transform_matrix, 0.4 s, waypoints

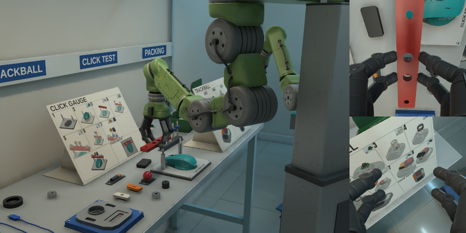R 603 -351 305, 67 -6 -74, -9 -100 0, 74, tips 18 -45 146, 18 45 147, -18 45 147, -18 -45 147. L 468 203 129, 0 1 -100, -86 -51 -1, 27, tips 18 21 146, 18 -21 146, -18 -21 146, -18 21 146. Base. Camera -661 854 562, 81 -52 -25, -54 -84 1
right matrix: 0.741 -0.086 0.666 0.603 -0.064 -0.996 -0.058 -0.351 0.669 0.000 -0.744 0.305; gripper: 0.074; thumb: 0.018 -0.045 0.146; index: 0.018 0.045 0.147; middle: -0.018 0.045 0.147; ring: -0.018 -0.045 0.147
left matrix: 0.506 -0.863 0.000 0.468 -0.862 -0.506 0.012 0.203 -0.011 -0.006 -1.000 0.129; gripper: 0.027; thumb: 0.018 0.021 0.146; index: 0.018 -0.021 0.146; middle: -0.018 -0.021 0.146; ring: -0.018 0.021 0.146
base: 0.000 0.000 0.000

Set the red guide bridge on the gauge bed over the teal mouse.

right matrix: 0.741 -0.086 0.666 0.603 -0.063 -0.996 -0.058 -0.351 0.669 0.000 -0.743 0.305
left matrix: 0.499 -0.867 -0.001 0.488 -0.867 -0.499 0.004 0.091 -0.004 -0.001 -1.000 0.142; gripper: 0.012; thumb: 0.018 0.010 0.142; index: 0.018 -0.003 0.139; middle: -0.018 -0.003 0.139; ring: -0.018 0.003 0.139
